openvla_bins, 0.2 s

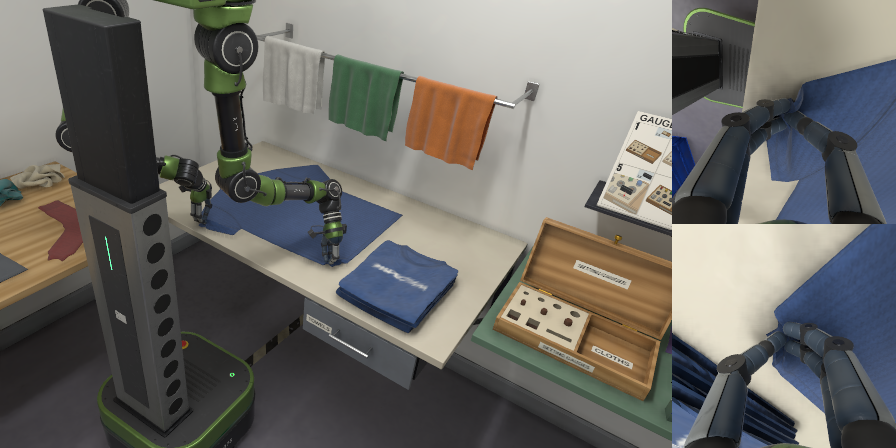R -19 120 1742, -8 84 54, -39 -52 76, 0, tips 0 -6 146, 12 8 147, -12 8 148. L -492 -17 1885, -8 84 53, 39 -46 80, 0, tips 0 9 145, 12 -2 146, -12 -3 146. Base. Camera 1854, 8 -84 -53

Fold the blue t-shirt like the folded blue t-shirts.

126 127 123 128 128 128 0 128 128 128 128 128 128 128 128 128 126 126 123 126 126 129 0 128 128 128 128 128 128 128 128 128 128 128 128
